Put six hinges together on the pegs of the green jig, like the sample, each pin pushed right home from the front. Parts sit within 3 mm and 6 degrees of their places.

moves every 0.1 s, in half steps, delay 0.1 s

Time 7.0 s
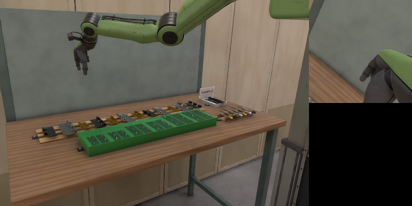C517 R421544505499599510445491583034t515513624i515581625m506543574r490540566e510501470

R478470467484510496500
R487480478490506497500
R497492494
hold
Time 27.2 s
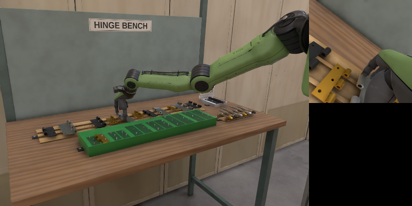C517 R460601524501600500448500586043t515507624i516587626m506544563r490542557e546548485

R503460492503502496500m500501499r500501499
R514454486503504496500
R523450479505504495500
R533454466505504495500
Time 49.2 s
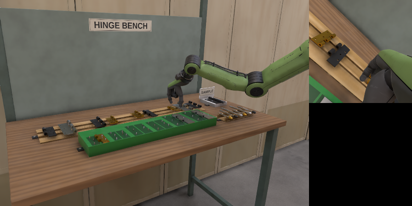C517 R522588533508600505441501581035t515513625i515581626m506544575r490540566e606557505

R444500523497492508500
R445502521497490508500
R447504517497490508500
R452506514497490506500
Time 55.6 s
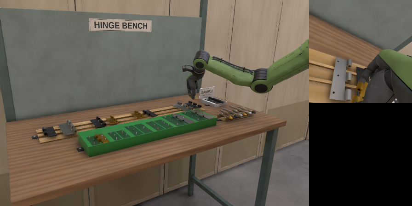C517 R551586556505600500490501600024t515519624i516570625m506545563r490543556e622558520

R548518486502520498500
R538516489502514498500
hold
R504500499500502500500
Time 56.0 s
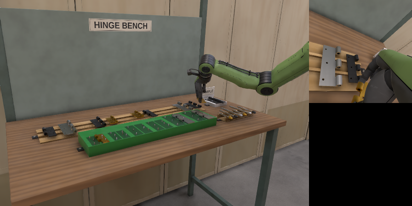C517 R558589554506600501501499600024t515519624i516570625m506545563r490543556e627560521

hold
hold
B502500503
B507500513
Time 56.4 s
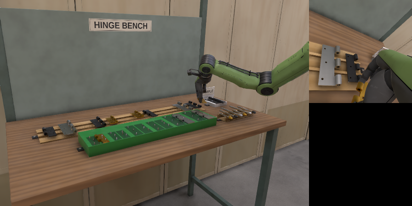C517 R558588554505600501501499600024t515519624i516570625m506545563r490543556e627560520

B515500527
R494502497t504531491 B524501542
B531501554
B536502563
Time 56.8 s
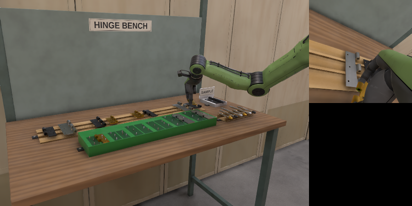C517 R535589539505600501489499599024t515519624i516570625m506545563r490543556e607560514

R498498498 B540502570
B542503575
B543503576
B542503574
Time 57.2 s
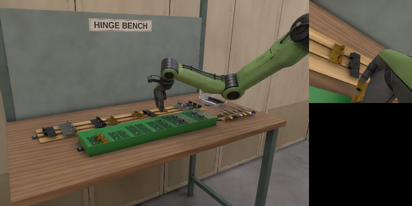C517 R496589505505600502468499595024t516519624i516570625m506545563r490543556e572560496

B539502568
B534502561
B528502552
R504498501 B522501539
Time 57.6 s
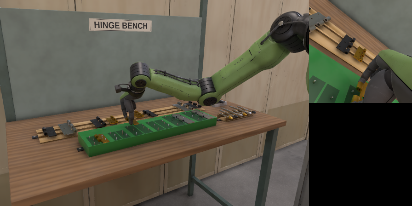C517 R469589470505600503452499588024t516519624i516570625m506545563r490543556e546560474

B514501523
R504498503
R503498504
hold
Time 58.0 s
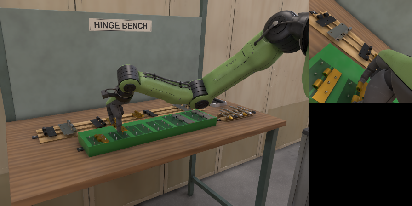C517 R464589462504600504449499586024t516519624i516570625m506545563r490543556e540560469

hold
hold
hold
hold
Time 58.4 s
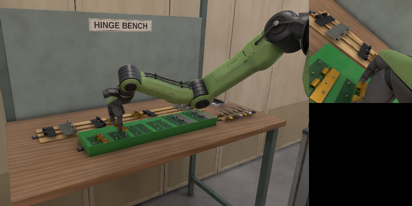C517 R464589462504600504448499586024t516519624i516570625m506545563r490543556e541560469

hold
R504510503
R507522505502500500500
R509526505
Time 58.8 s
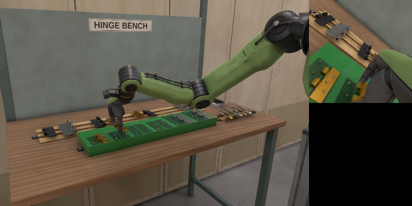C517 R465591462504600504448499586023t516519624i516570625m506545563r490543556e542561470

R509520505
R506510503
R502504500
hold
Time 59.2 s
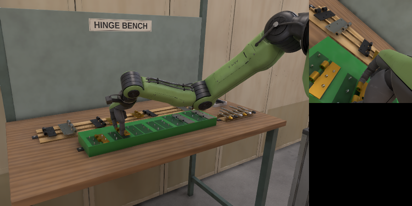C517 R466594463504600505448498586023t516519624i516570625m506545563r490543556e543562471

hold
R500498500500498498500
R500500500
R500502500500500498500
R500504500
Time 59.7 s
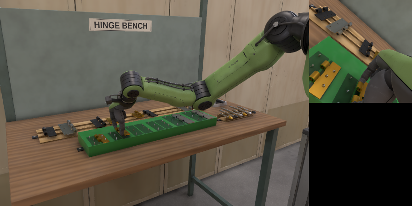C517 R466594463505600505448499585024t516519624i516570625m506545563r490543556e543562470

R500506500
R500506500
R502508500500500502500
R502506500
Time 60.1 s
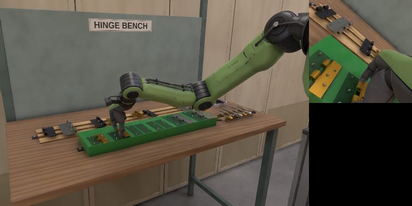C517 R466595463505600504448499585024t516519624i516570625m506545563r490543556e543562470

R500506500
hold
hold
R500502500
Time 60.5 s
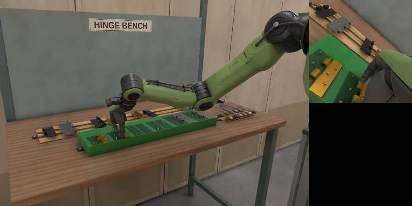C517 R466596463505600504448499585023t515519624i516570625m506545563r490543556e544562470

hold
R500500500
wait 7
Rt502529492i503474492
Rt501514497i501487497
R500500500t500499500i501500500
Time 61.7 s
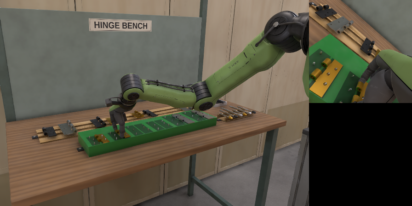C517 R466596463505600504448499585023t515519624i514570625m506545563r490543556e544562470

Rt500498500i501501500
Rt500497500i501502500
Rt500497500i500503500
Rt500493500i500508500m500499503r500499503
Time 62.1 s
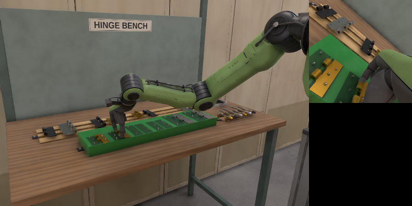C517 R466596463505600504448499585028t515516624i515573626m506545563r490543556e543562470

Rt500493500i500508500m500498507r500498506
Ri500505500m500498507r500498508
Rt500499500m500499507
Rt500502500m500500505r500500504
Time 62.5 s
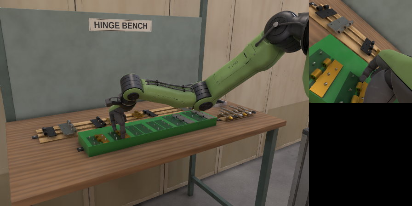C517 R466596463505600504448499585037t515510624i515581626m506543570r490540563e544562470

hold
hold
R502492500500500498500t500502500r500500501
R502482500500502498500t500497500i500505500
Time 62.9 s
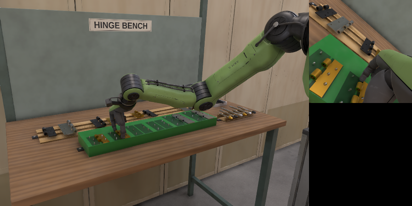C517 R466596463505600504448499585036t515512624i515581626m506543574r490541565e543562470

R496474501502500498500t500488500i500513500
R485472504500498500500t500485500i500514500
R468478512500496500500
R455484520500496502500
